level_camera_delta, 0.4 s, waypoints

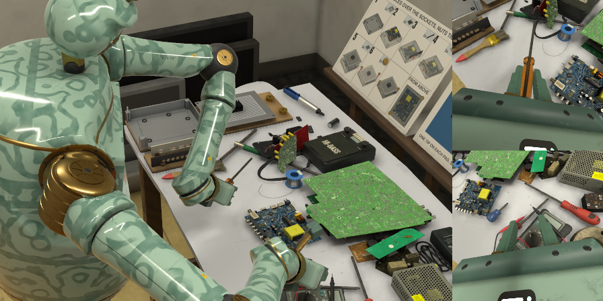R 174 1056 1116, 44 67 60, 81 0 -59, 40. L -9 1081 1432, 31 59 75, 86 16 -48, 20. Base. Camera 1159, 0 56 83, 100 0 0

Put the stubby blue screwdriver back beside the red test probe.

R500500500 L489534498493473484480 B500500500
